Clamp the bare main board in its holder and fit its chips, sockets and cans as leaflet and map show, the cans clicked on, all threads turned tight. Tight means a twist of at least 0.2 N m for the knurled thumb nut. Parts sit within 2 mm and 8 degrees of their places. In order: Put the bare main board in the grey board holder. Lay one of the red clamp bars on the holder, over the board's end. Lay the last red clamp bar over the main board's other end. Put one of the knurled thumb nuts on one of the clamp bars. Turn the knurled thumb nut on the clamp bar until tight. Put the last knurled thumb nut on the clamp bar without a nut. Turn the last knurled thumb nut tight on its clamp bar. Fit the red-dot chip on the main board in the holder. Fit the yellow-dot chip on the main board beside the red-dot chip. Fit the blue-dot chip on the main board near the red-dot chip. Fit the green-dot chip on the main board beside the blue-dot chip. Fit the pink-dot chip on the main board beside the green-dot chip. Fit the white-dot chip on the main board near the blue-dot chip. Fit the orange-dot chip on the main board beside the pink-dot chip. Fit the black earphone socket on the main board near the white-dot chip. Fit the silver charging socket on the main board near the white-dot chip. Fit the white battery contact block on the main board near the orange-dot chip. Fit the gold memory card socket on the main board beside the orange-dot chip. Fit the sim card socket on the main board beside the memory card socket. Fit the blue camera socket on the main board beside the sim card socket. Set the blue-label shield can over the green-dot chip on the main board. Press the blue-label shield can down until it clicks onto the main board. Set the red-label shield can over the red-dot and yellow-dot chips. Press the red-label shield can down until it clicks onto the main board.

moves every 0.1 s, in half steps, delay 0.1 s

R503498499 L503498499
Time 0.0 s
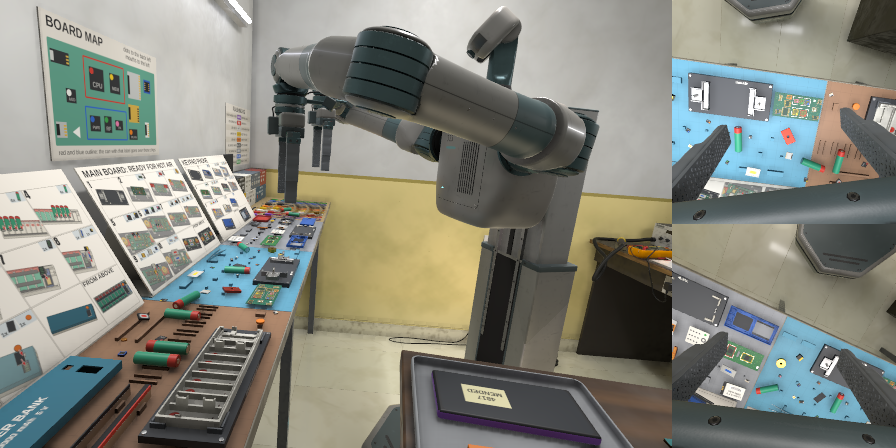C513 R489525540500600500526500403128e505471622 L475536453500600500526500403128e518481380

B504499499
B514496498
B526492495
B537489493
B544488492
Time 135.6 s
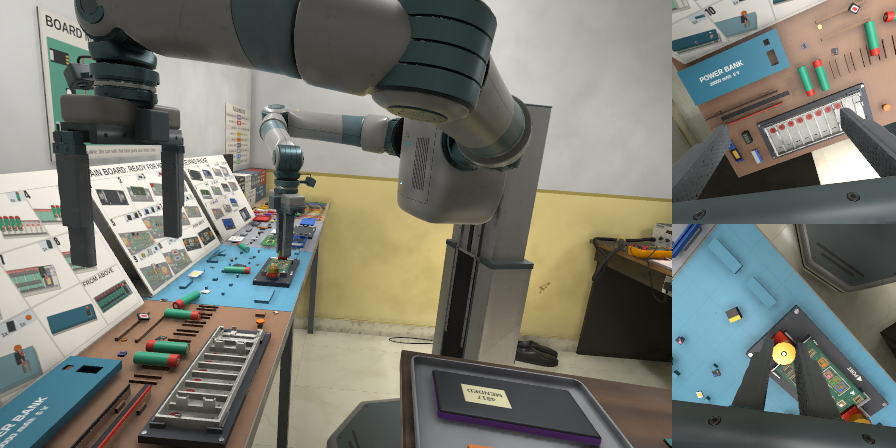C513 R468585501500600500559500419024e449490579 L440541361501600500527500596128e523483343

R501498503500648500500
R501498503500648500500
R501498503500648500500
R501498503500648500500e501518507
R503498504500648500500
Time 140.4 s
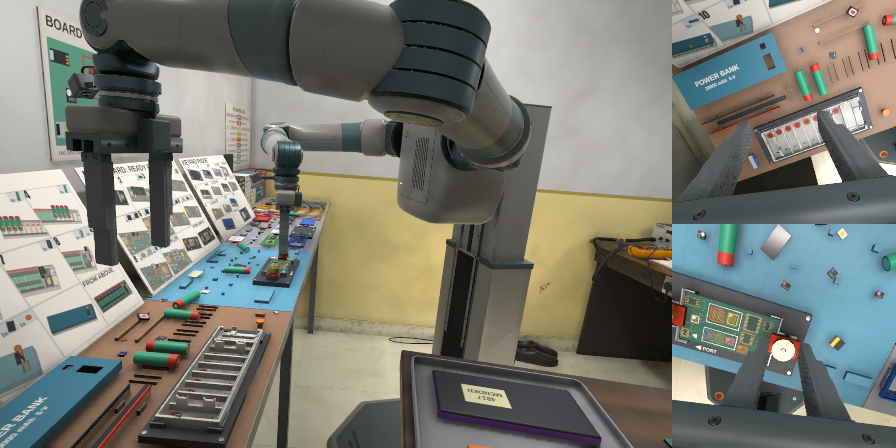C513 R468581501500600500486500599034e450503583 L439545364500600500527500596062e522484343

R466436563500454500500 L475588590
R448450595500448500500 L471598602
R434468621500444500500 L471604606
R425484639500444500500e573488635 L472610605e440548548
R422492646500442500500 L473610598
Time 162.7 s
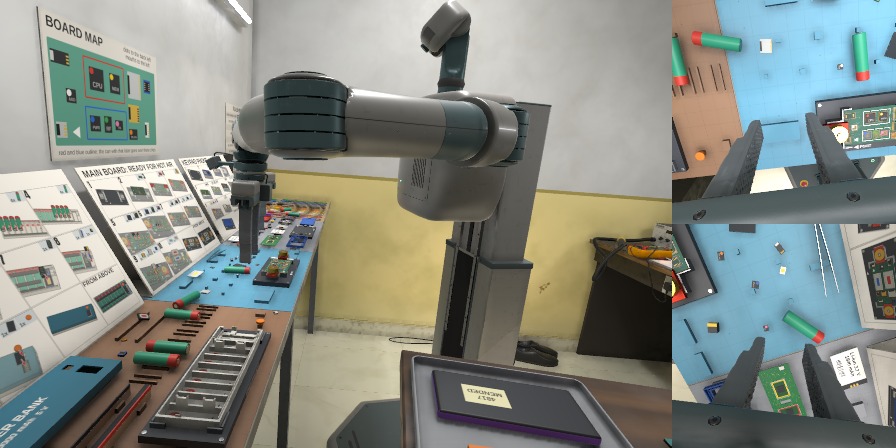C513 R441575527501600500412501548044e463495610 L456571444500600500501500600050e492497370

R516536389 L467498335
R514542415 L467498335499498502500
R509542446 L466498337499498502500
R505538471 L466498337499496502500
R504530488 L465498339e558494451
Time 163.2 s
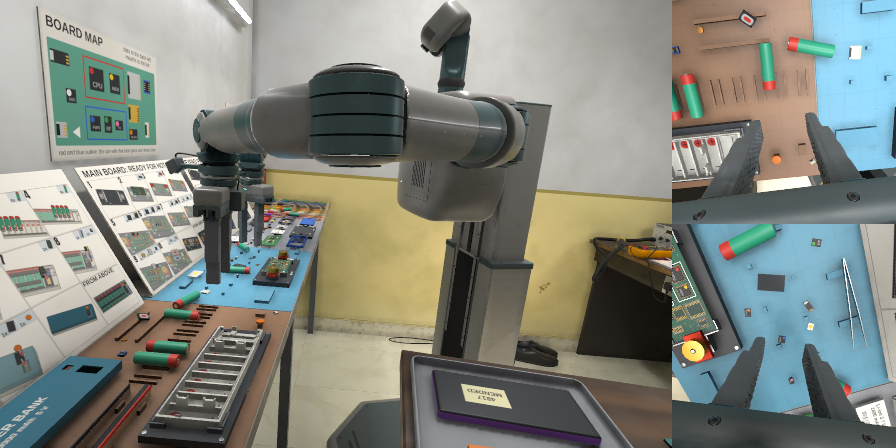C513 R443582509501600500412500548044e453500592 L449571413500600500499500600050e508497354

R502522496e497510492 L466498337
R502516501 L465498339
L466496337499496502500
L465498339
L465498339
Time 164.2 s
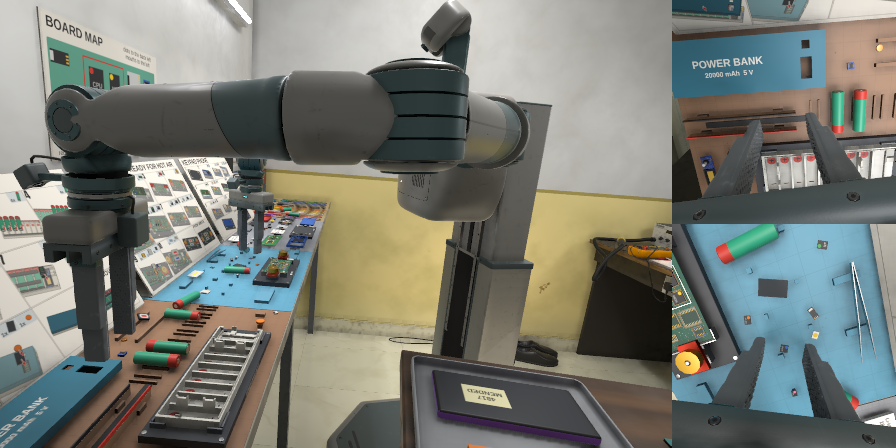C513 R443586508501600500412501548044e453502591 L436571353500600501496499600050e521497344

L485496432
L489496454
L495498470
L497498483
hold
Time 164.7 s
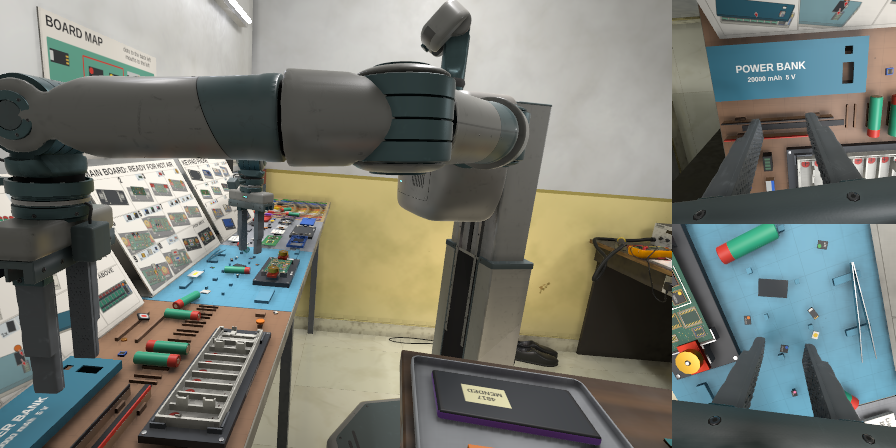C513 R443586508501600500412501548044e453502591 L433571339500600500495500600050e518497345

hold
hold
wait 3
R501498503 L502496505
hold
hold
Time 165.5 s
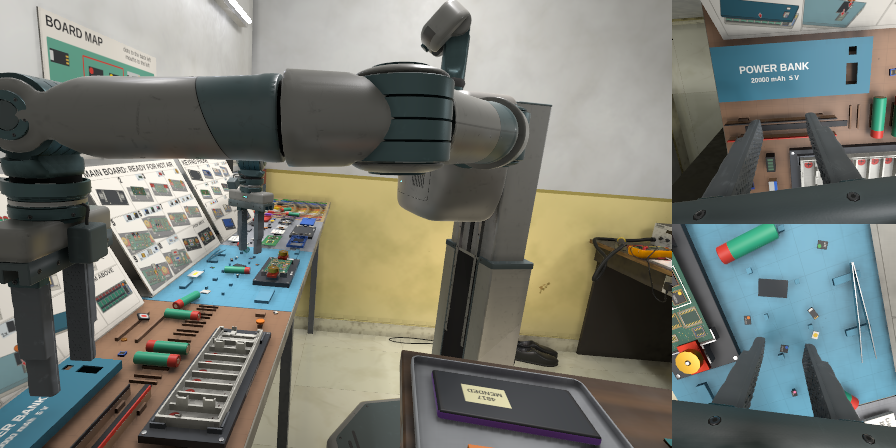C513 R443586508501600500412501548044e453502591 L432571338500600500495500600050e518498346

hold
hold
R503502504500500500472 L501498503
R503506504
R503512504501500503500
R501514503
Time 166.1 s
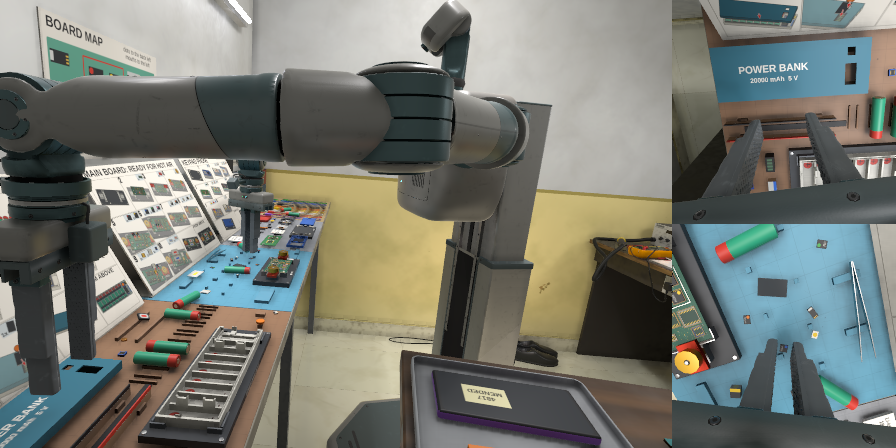C513 R443586508501600500412501548016e453502591 L432571338500600500495500600050e518497346

R502514501
R502514501500500500500
R501514503
R501514503
R501514503
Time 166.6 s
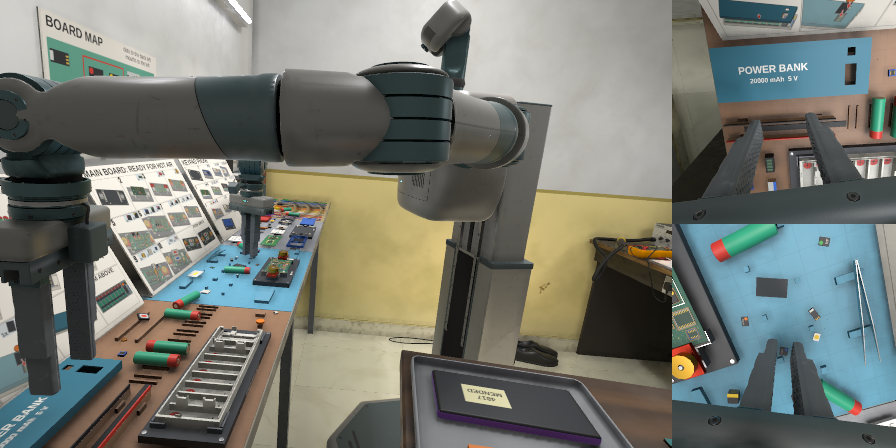C513 R443590508500600500412500548016e453504591 L432571338500600500495500600050e518498346

R503512504
R503510504
R501508503
hold
R502502501
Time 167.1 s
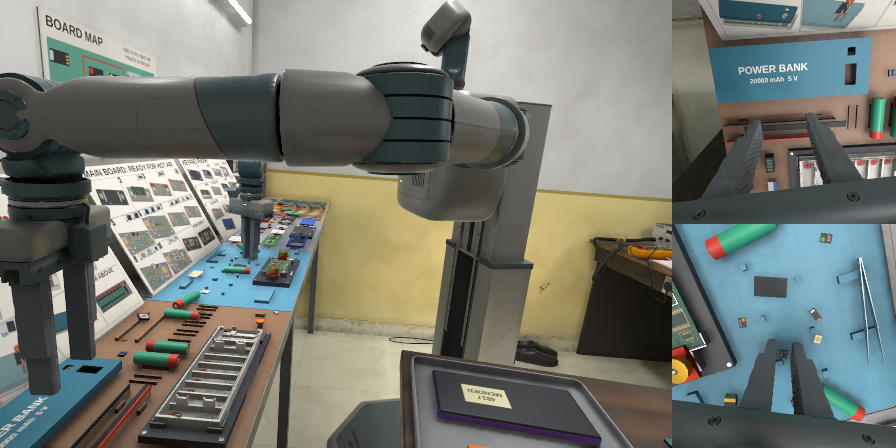C513 R443592508500600500412500548016e453506591 L432571338500600500495500600050e518498346

hold
hold
R502500501500500500484
hold
hold
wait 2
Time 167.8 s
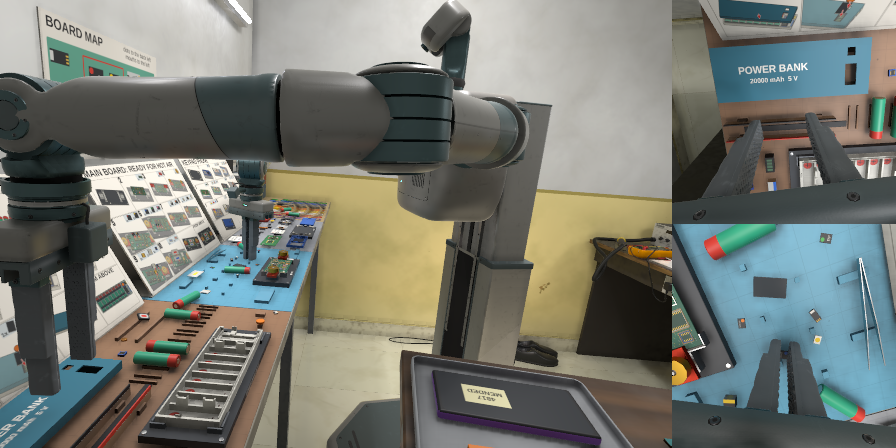C513 R443592508500600500412500548009e453506591 L432571338500600500495500600050e518498346

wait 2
R503492504
R503482504
R503466504
R505450498500498500500
R515438488500492500500
R529430470500486500500
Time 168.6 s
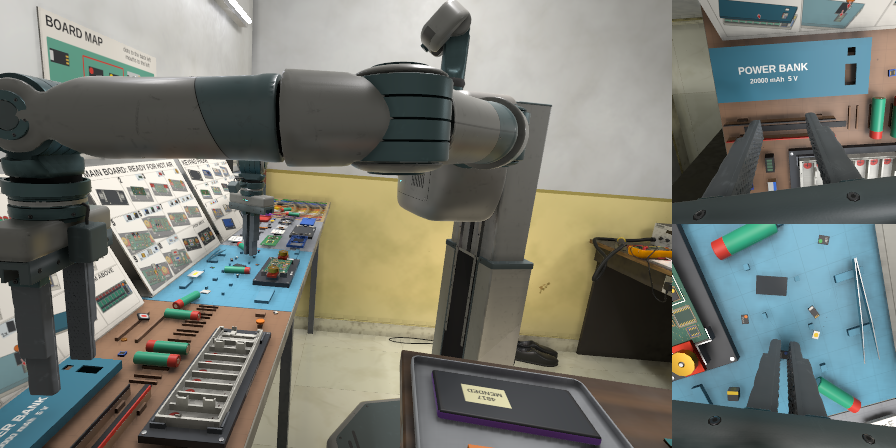C513 R443589509500600500412500548009e453504591 L432571338500600500495500600050e518498346

R550436445500478500500e479464449
R571450422500472500500e472470423
R586468405500468500500
R594484398500466500500
R596498394500466500500
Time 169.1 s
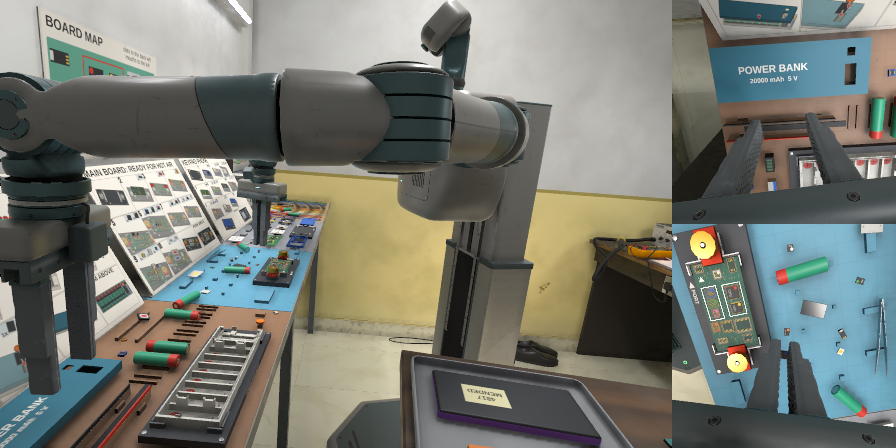C513 R454578496500600500406499533009e449497582 L432571338500600500495500600050e518497346

R593508399500466500500
R579520414498466499500
R562530435498468499500
R540536460498472499500
R524536479498476499500
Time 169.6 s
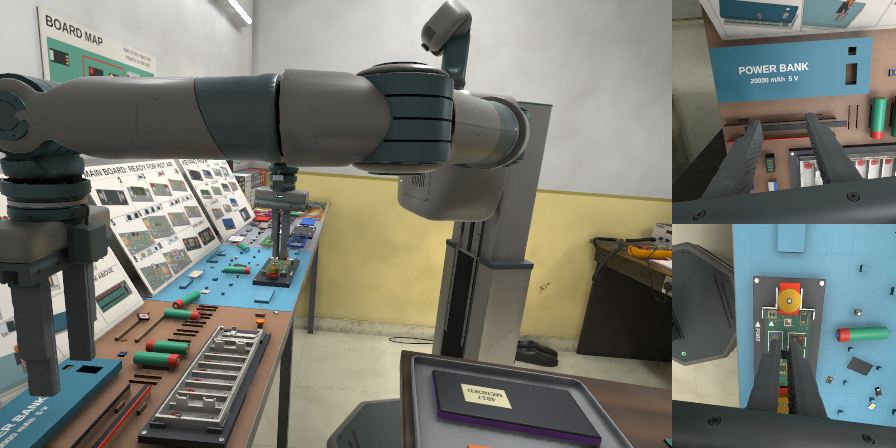C513 R470580479500600501401499511009e445500560 L432571338500600500495500600050e518497346

R511530492
R505522498
R504514502500496500500
R502508501
hold
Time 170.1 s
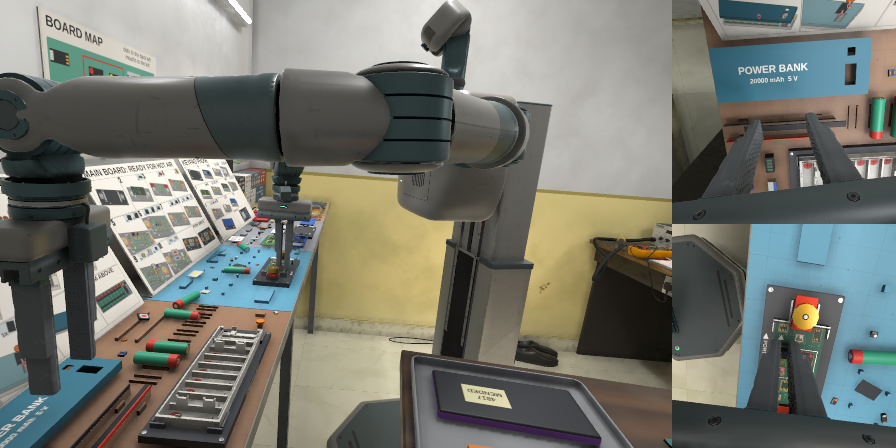C513 R472586477500600500400500503009e445504556 L432571338500600500495500600050e518497346

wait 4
R501500503
R501502503
hold
hold
R501500503
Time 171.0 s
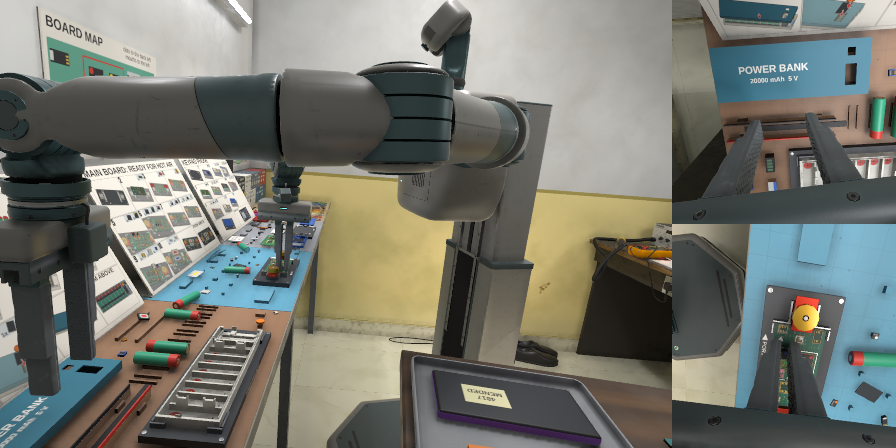C513 R471587477500600500400500502009e445505556 L432571338500600500495500600050e518497346

hold
hold
R501498503498500499510
R501498503498500499504
hold
hold
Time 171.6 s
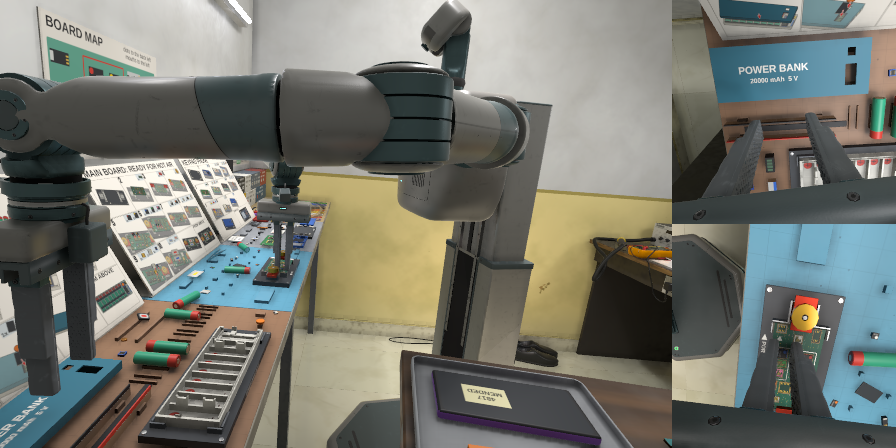C513 R471587477500600500400500502013e446505556 L432571338500600500495500600050e518497346

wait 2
R504490502
R501480503e499482497
R494466504
R482454504501498503500
R460452509502482501500
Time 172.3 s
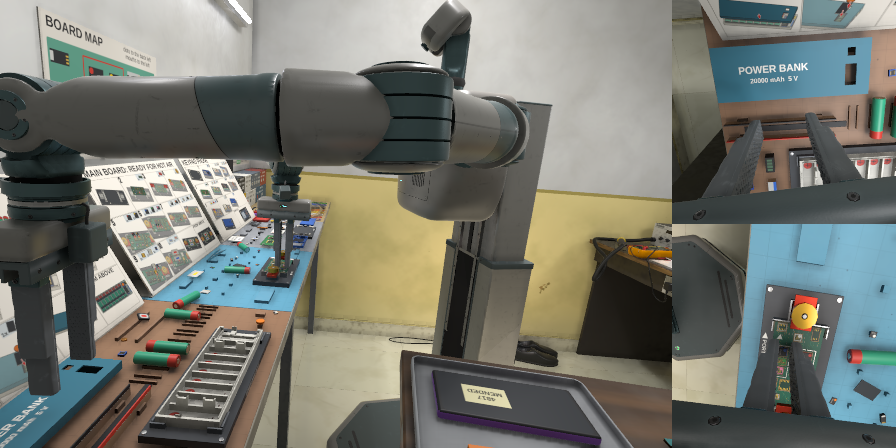C513 R471585477500600500400500502013e445503557 L432571338500600500495500600050e518497346

R432458515500464500529
R402470520500440500500
R380480525500422500500
R368488527500410500500
R361494526499404502500
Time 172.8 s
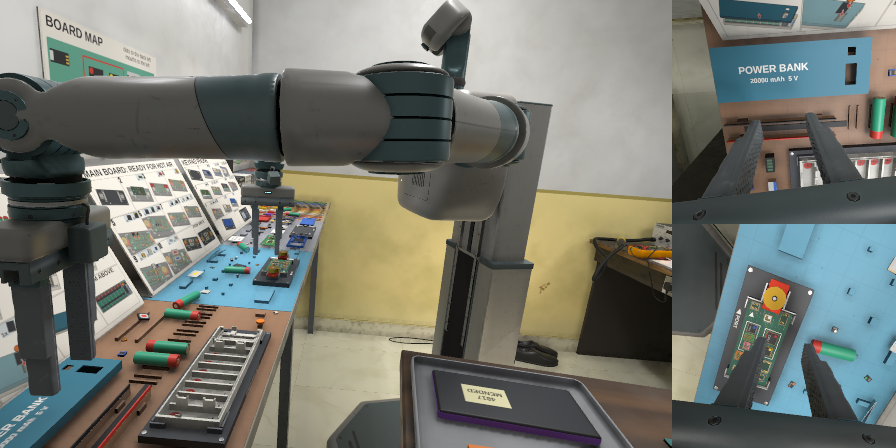C513 R458578479500600500403500477042e446497562 L432571338500600500495500600050e518497346

R360502528499402502500
R363510527499402502500
R383522524499412502500
R410532519499426502500
R444536512499450502500
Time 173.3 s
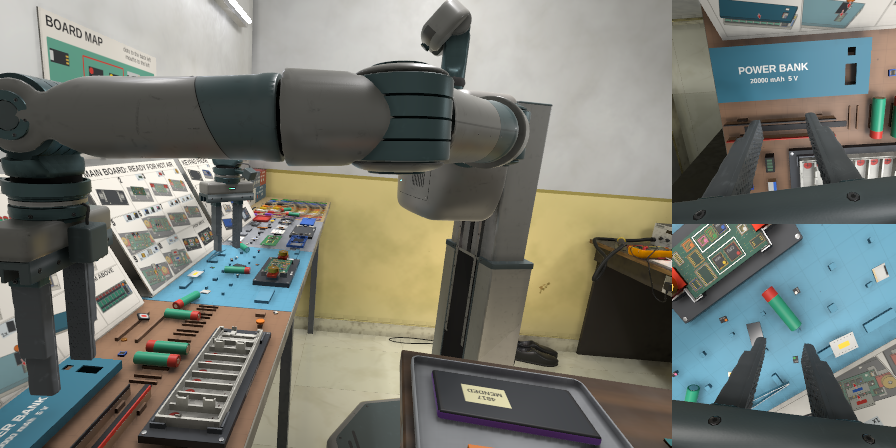C513 R431578483501600500435500424042e446497566 L432571338500600500495500600050e518497346

R470536507
R487530504
R496524503
R499516502
hold
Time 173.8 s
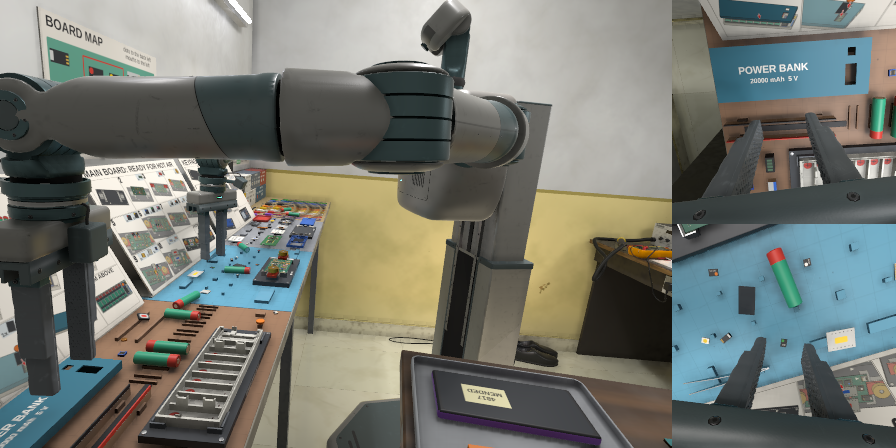C513 R424585485500600500453500412042e446501566 L432571338500600500495500600050e518497346

hold
hold
R503500504
hold
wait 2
R502500501500500500472
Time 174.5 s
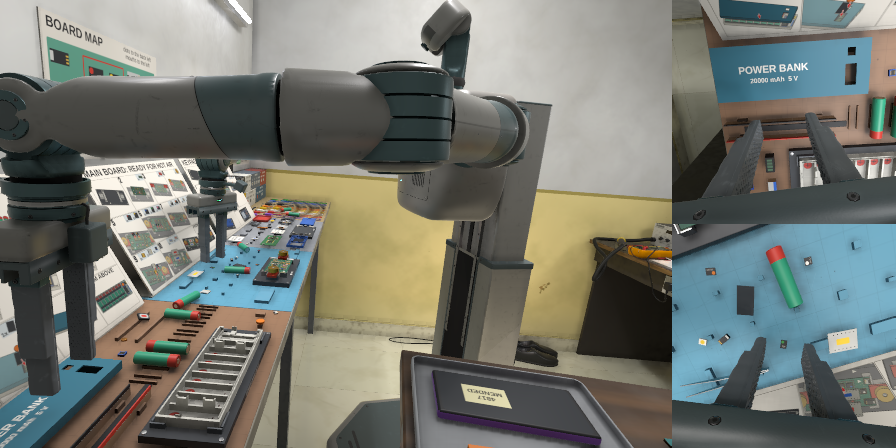C513 R424586485500600500453500412042e446502566 L432571338500600500495500600050e518497346

R502504501
R502508501
R501512503502500501500
R501514503
R501514503
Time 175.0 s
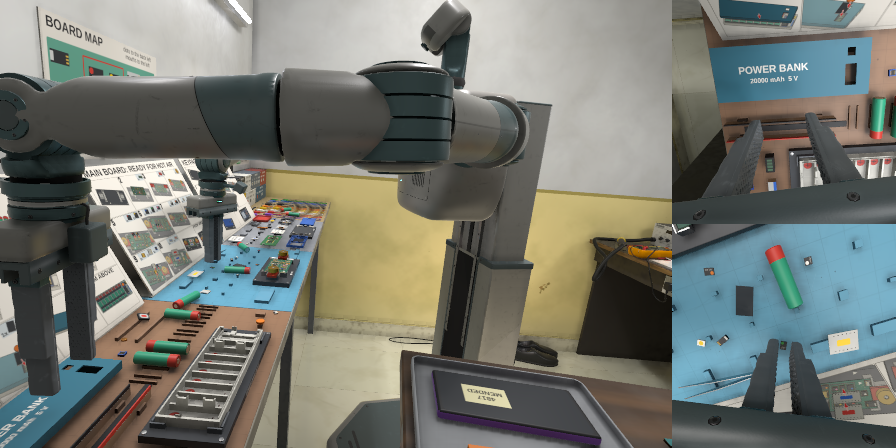C513 R424588484500600500453500412014e446503565 L432571338500600500495500600050e518497346

R501514503500500500500
R501514503
R501512503
R501512503
R501510503
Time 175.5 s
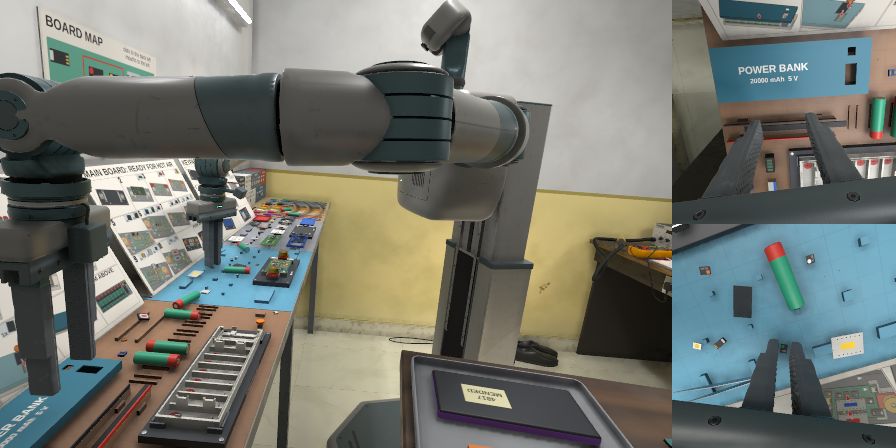C513 R424591485500600500453500412014e446504565 L432571338500600500495500600050e518497346

R501508503
R501506503
hold
hold
R501502503500500500486
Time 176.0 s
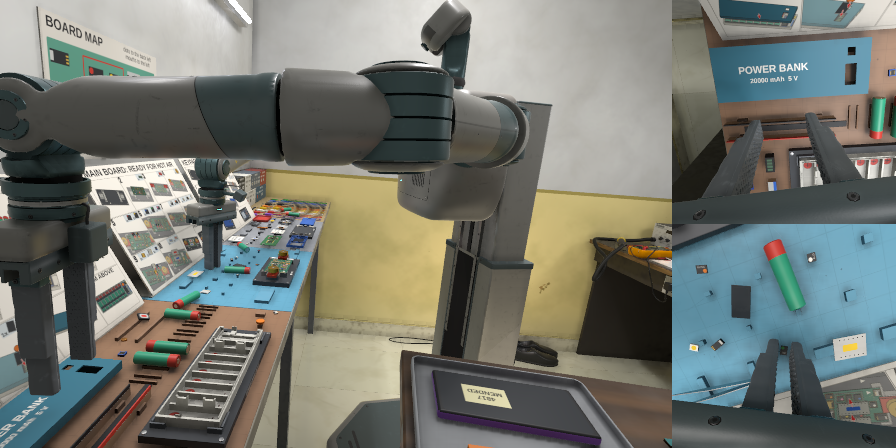C513 R423592485500600500453500412014e446505565 L432571338500600500495500600050e518497346

hold
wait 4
R503500504
R504492502e498492495
R504482502
R504464502
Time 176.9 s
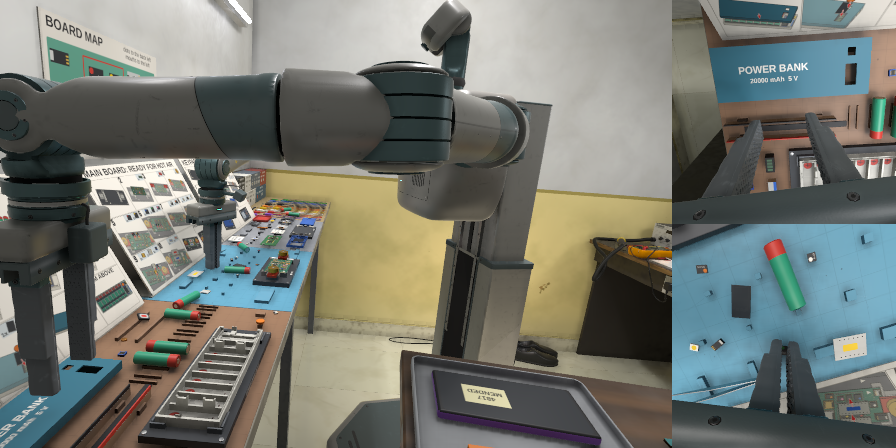C513 R423592485500600500453500412007e446505565 L432571338500600500495500600050e518497346

R504450502
R513442502
R522444500500504500500
R532448498500522500500
R541456498500544500500
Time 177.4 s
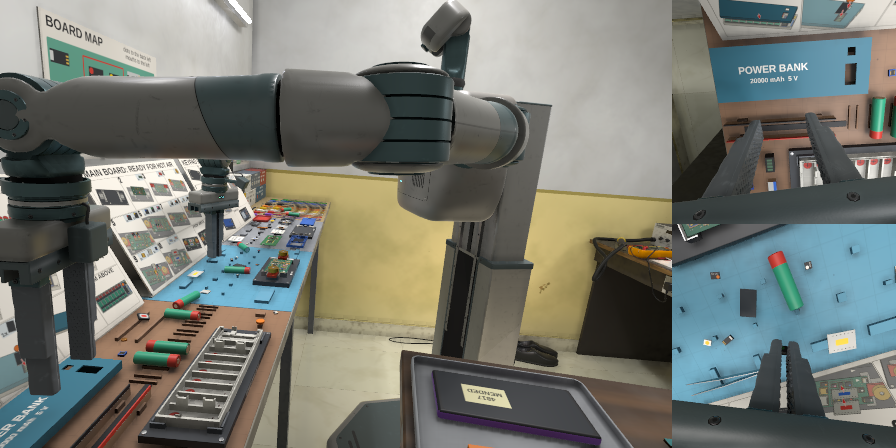C513 R425583485500600500452500412007e446500566 L432571338500600500495500600050e518497346

R550466498500570500500
R556474499500588500500
R559482498500600500500
R562488498498606499500e500496500
R562492498498608499500e500498500
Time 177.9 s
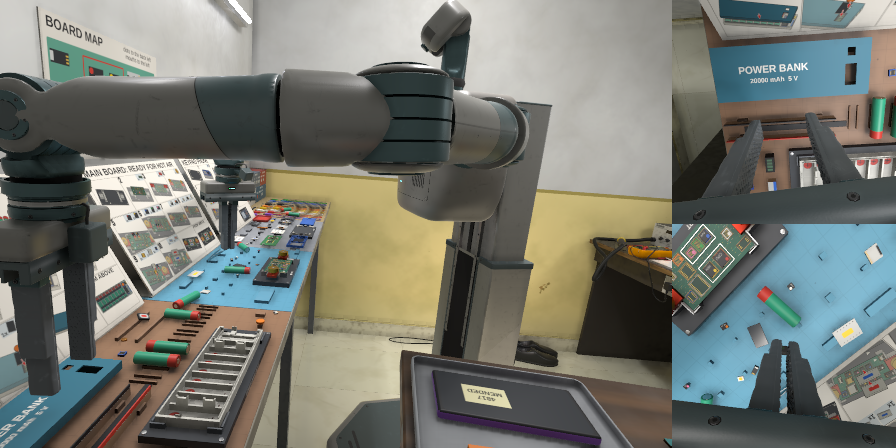C513 R434578484499600501420500440007e446497567 L432571338500600500495500600050e518498346

R562494498498610499500e500498500
R564498498498610499500e499502493
R564498497501610498500
R564500497501608498500
R563498496501608498500
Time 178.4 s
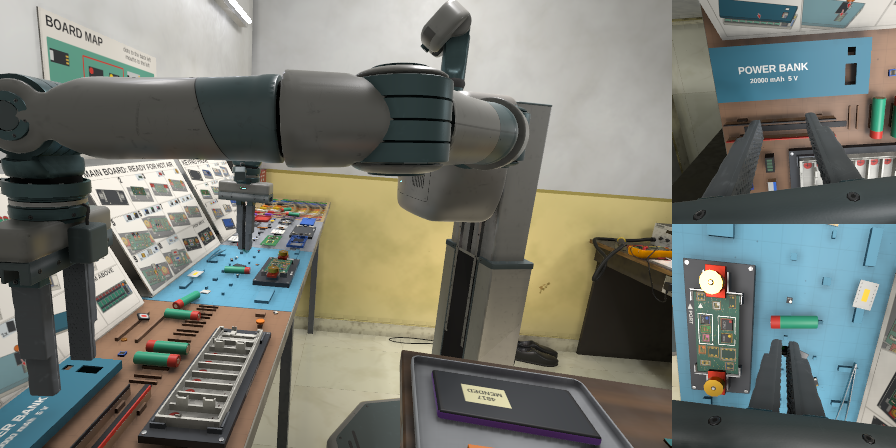C513 R447577483500600500401500515007e446496567 L432571338500600500495500600050e518498346

R562498498500610500500
R562500498500610500500
R564502498500610500500
R564504497500608500500
R563506496500608500500e497512487
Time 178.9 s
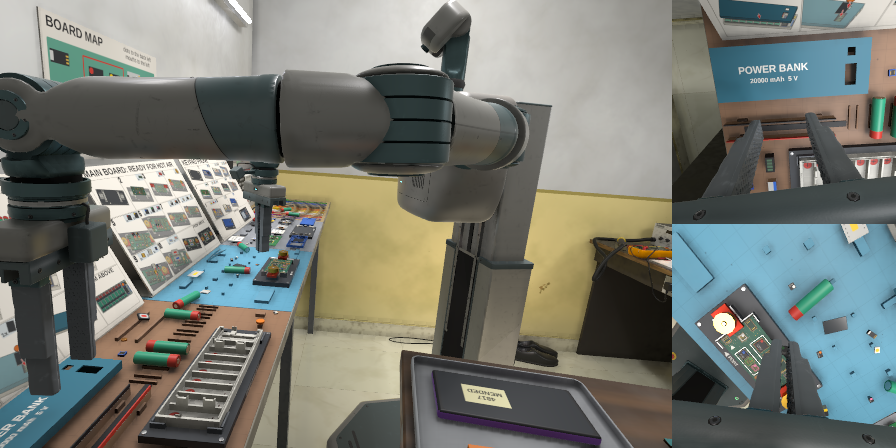C513 R458577482500600500436500577007e446498565 L432571338500600500495500600050e518498346

R560510497500606500500
R557518498500596500500
R554526500500578500500
R540532500500552500500
R527532500
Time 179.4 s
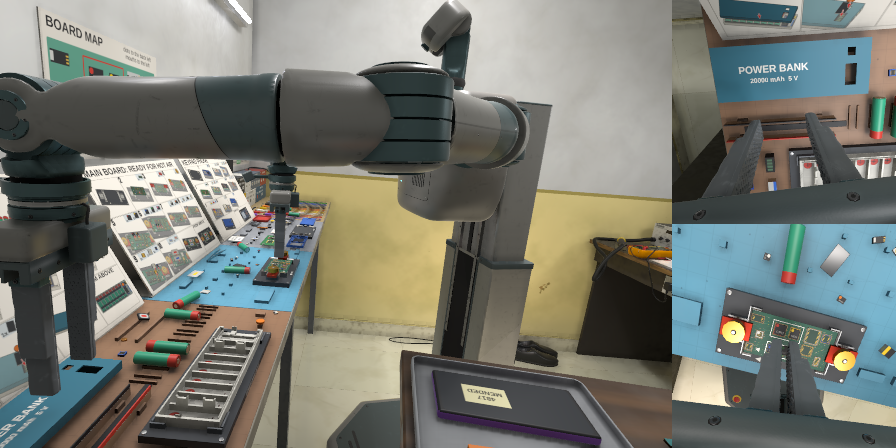C513 R469580481500600500494500600007e446501562 L432571338500600500495500600050e518497346

R515530501
R508524502
R504516502
hold
R502504501
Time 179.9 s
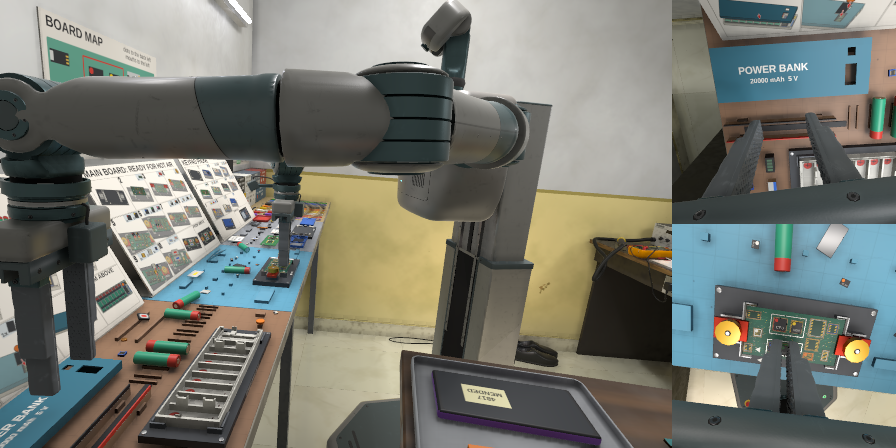C513 R472586481500600500503500600007e446506561 L432571338500600500495500600050e518497346

hold
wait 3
R503500504
R503502504497500501500
hold
R503502504
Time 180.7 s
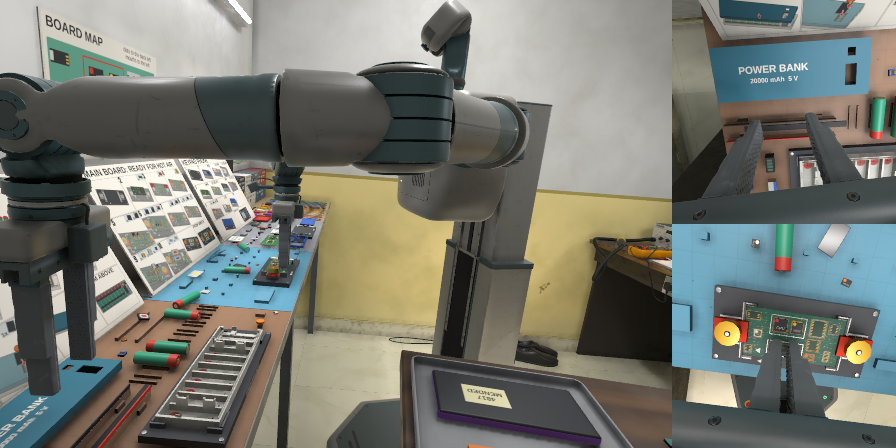C513 R472586481500600500502500600007e446507561 L432571338500600500495500600050e518497346

hold
R501500503
hold
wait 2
R501498503502500501500
hold
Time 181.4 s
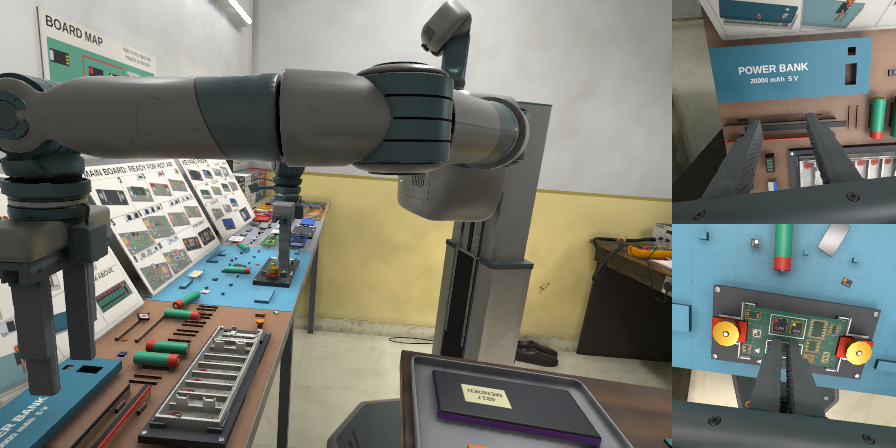C513 R472587481500600499502501600007e446507562 L432571338500600500495500600050e518497346

hold
hold
R502498501
hold
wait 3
R501498503498500499510
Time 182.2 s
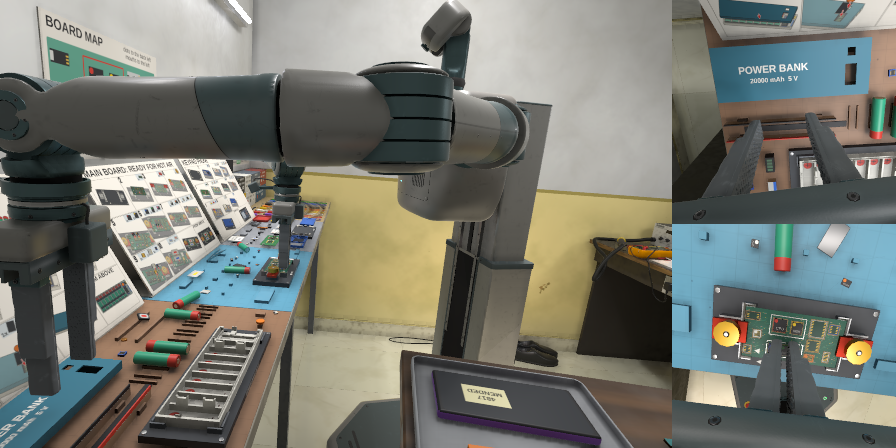C513 R472587481500600500502500600007e446507561 L432571338500600500495500600050e518497346

R501498503498500499504
hold
hold
hold
hold
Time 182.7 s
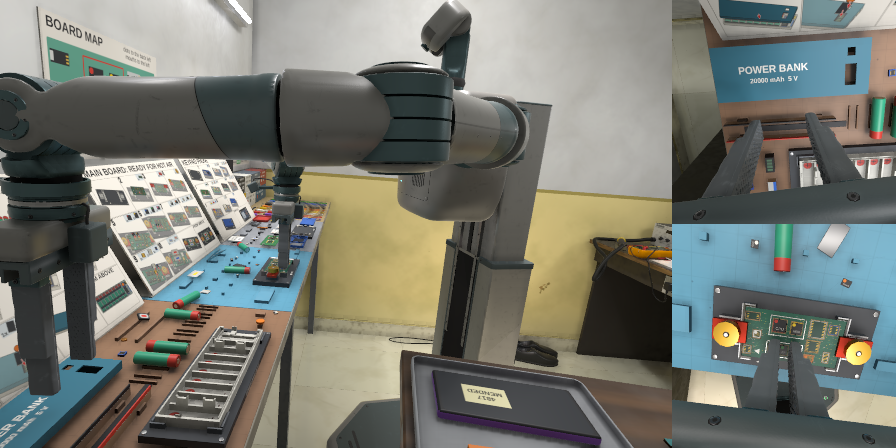C513 R471587481500600500502500600011e446507562 L432571338500600500495500600050e518497346

hold
R502490501502500501500
R501480503
R497464510
R492454521
R478452543500502500500
R466456568500502500532e510466577
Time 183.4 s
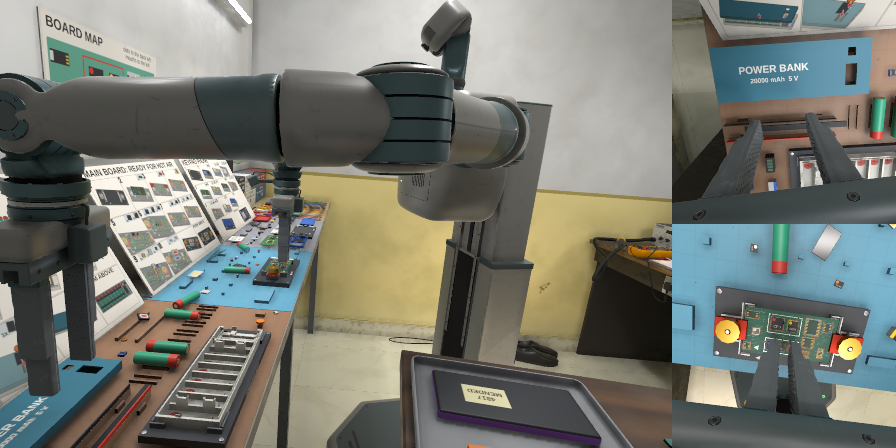C513 R471583482500600500502500600011e446504562 L432571338500600500495500600050e518497346

R450470595500504500500e520472607
R440482615e530476627
R432490627501504498500
R427496631501504498500
R427502631500504500500
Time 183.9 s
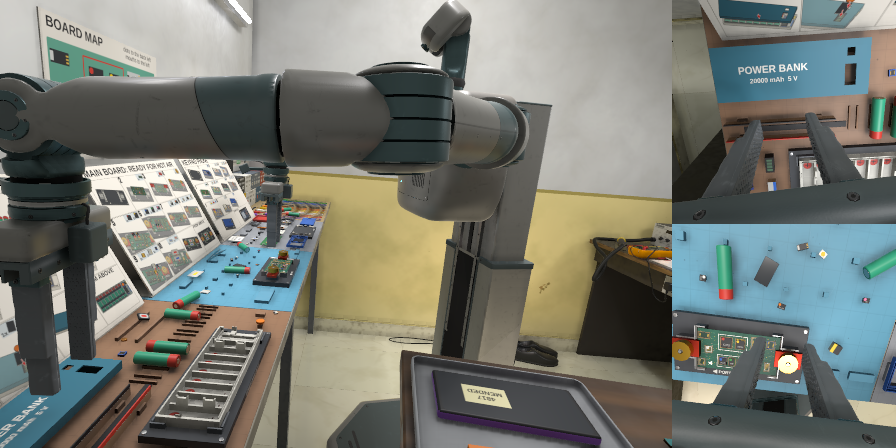C513 R461577499500600500504500600043e450499582 L432571338500600500495500600050e518498346

R431510629500504500500
R442520610
R454530587502504501500e537508568
R471536557
R484538532
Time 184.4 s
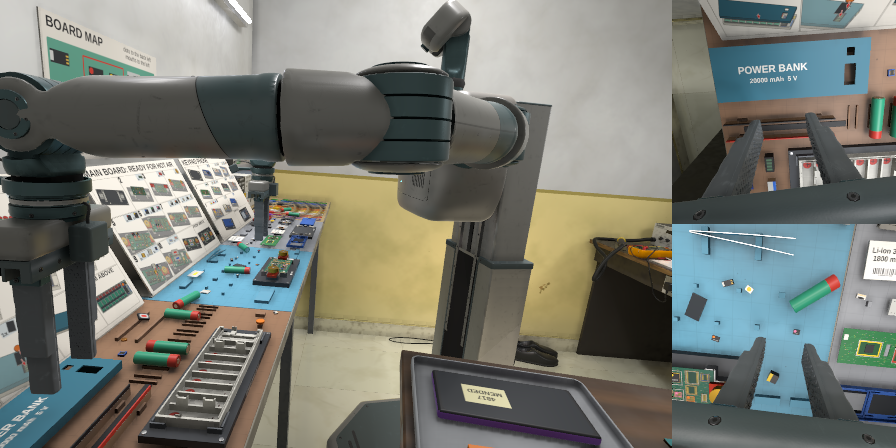C513 R448579521501600500507500600043e459499605 L432571339500600500495500600050e518498346

R493532514
R499524506
R501516503
R502510501
hold
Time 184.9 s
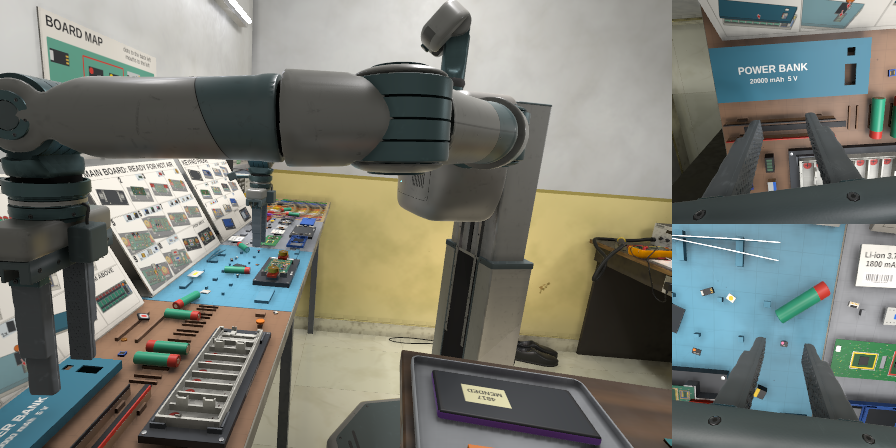C513 R446586525500600501508499600043e461502607 L432571338500600500495500600050e518498346

hold
hold
hold
R502500501500500500472
R501506503
R501510503497500501500
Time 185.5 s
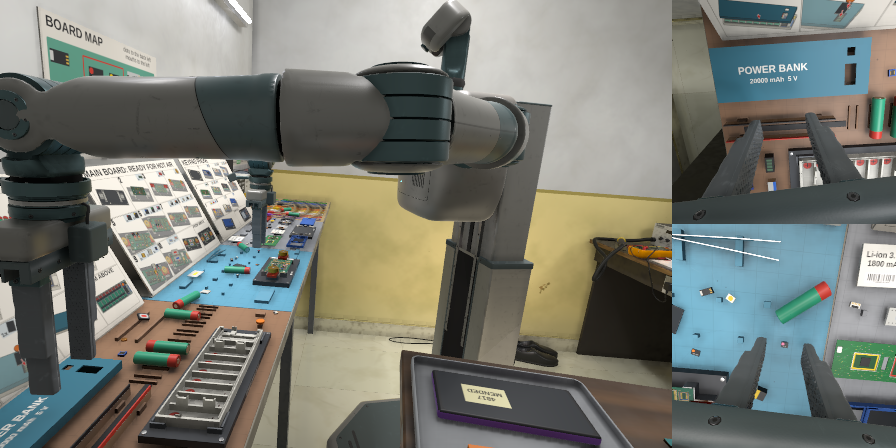C513 R446586525500600501508499600025e461502607 L432571338500600500495500600050e518498346

R501514503
R501514503497498501500
R502514501
R502512501
R502510501
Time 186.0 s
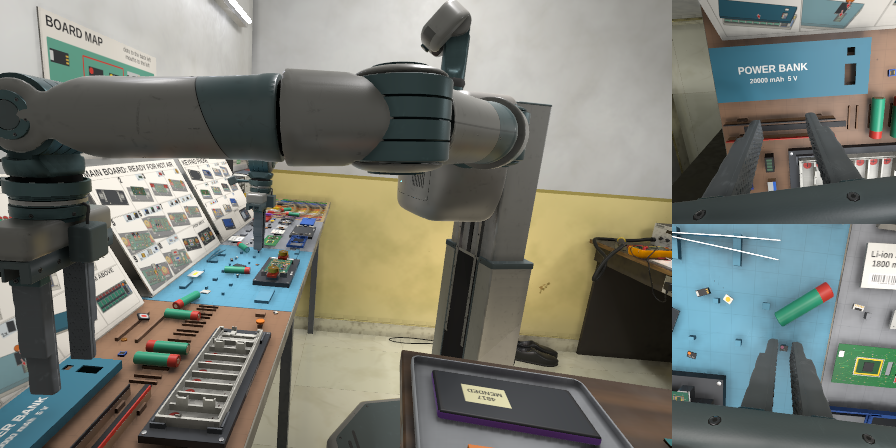C513 R446589525500600500507500600015e461504607 L432571338500600500495500600050e518498346

R502508501
hold
hold
hold
hold
R502500501500500500485
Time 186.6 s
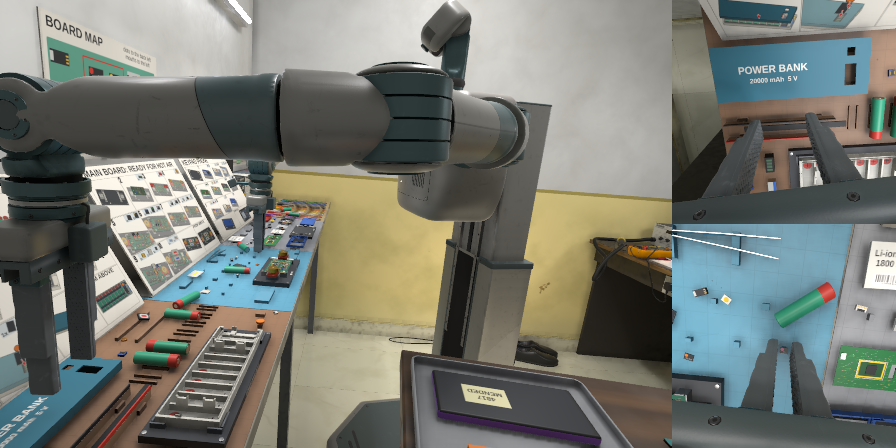C513 R446591525500600500507500600015e461505607 L432571338500600500495500600050e518498346

hold
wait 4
R502494501
R502488501
R502474501
R503458499
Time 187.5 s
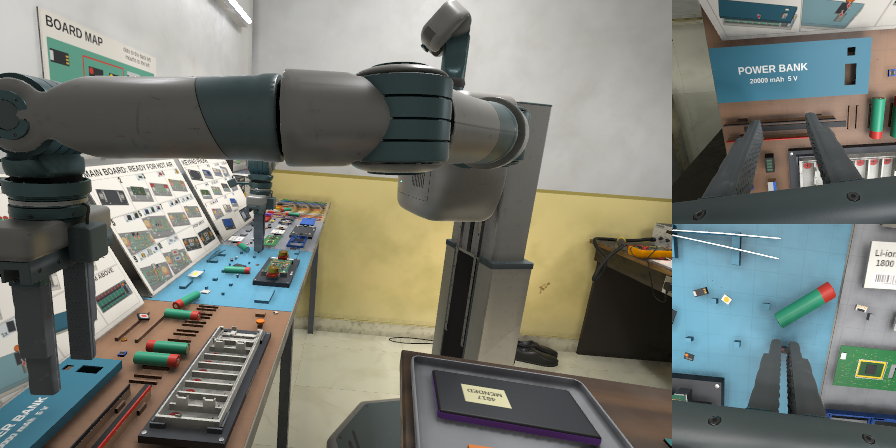C513 R446590525500600500507500600008e461505607 L432571338500600500495500600050e518498346

R511444488
R522436469
R539438441500498500500e469466451
R556452412
R572468388500496500500
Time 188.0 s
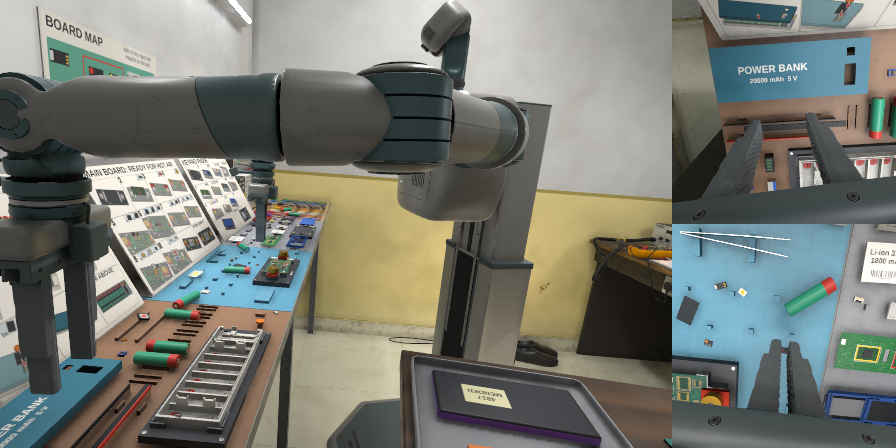C513 R448581521500600499507501600008e460500605 L432571339500600500495500600050e518498346

R580484377
R583494372500496500500
R584502370e451514352
R577512382e461514359
R565524403498498499500
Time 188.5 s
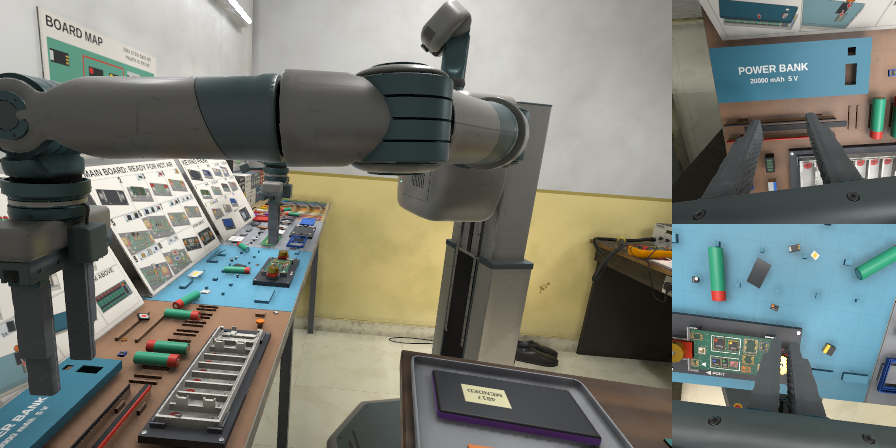C513 R461577501500600500505500600008e450499582 L432571338500600500495500600050e518498346

R548532432498498499500
R530536459
R517534479498498499500
R509528491
R504520497
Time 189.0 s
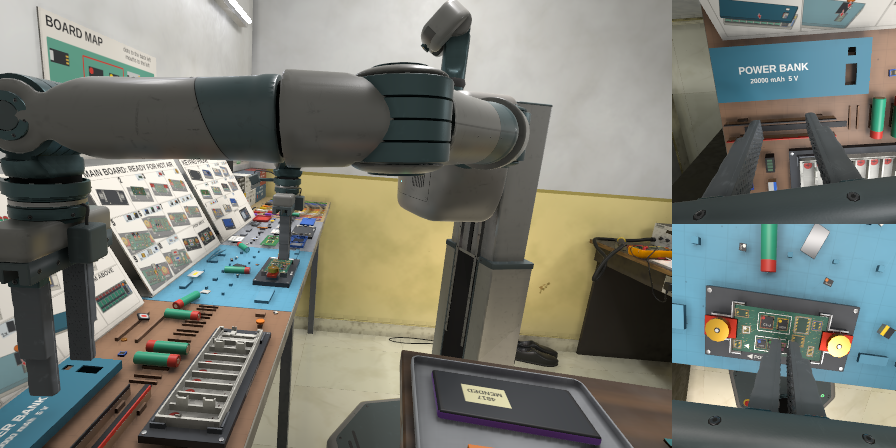C513 R471583485500600500503500600008e446504565 L432571338500600500495500600050e518498346

R502512501
R501508503
hold
hold
hold
